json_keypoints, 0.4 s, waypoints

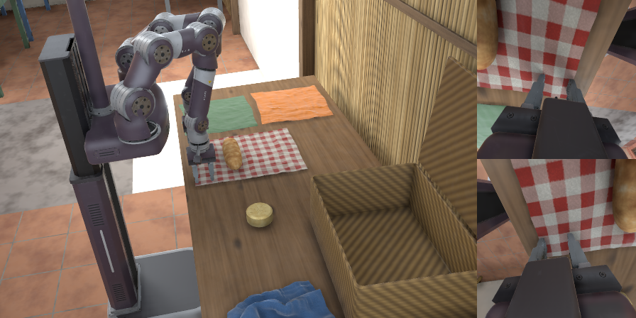R 241 -94 13, 0 1 -100, 100 -1 0, 43. L 243 137 14, -1 0 -100, -100 2 1, 45. Base. Camera 181 -1540 1011, 11 83 -54, 98 -18 -8
{"right": {"points": [240.7, -94.7, 133.4, 208.8, -93.6, 13.5, 272.2, -94.5, 13.4]}, "left": {"points": [244.5, 137.0, 133.8, 210.7, 137.7, 14.1, 276.1, 136.5, 13.5]}, "base": [0.0, 0.0, 0.000]}

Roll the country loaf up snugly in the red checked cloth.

{"right": {"points": [241.0, -94.8, 130.6, 209.5, -93.6, 10.6, 272.9, -94.5, 10.7]}, "left": {"points": [243.6, 137.4, 132.9, 211.5, 138.2, 13.1, 273.9, 136.7, 12.6]}, "base": [0.0, -0.3, 0.000]}
